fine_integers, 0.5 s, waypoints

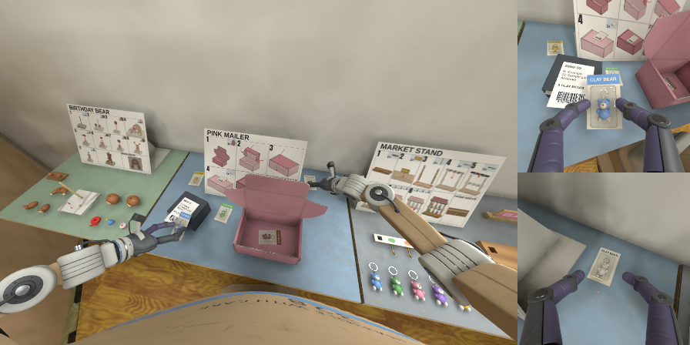R 566 -248 75, 66 18 -73, 26 -97 -1, 56, tips 0 -37 146, 0 36 147. L 317 288 124, 64 -43 -63, -37 -90 24, 36, tips 0 25 145, 0 -28 147. Base. Camera 91 4 692, 64 2 -77, 3 -100 0
56576,-24805,7451,-28117,-3630,-11035,5602,0,-3661,14576,0,3602,14686,31741,28829,12410,25172,-3494,10776,3628,0,2502,14543,0,-2786,14686,0,0,0

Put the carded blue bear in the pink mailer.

56635,-24740,7401,-28095,-3682,-10947,5630,0,-3676,14579,0,3624,14690,32116,15834,12410,24292,-4856,10144,2193,0,835,13965,0,-77,13685,56,-47,5
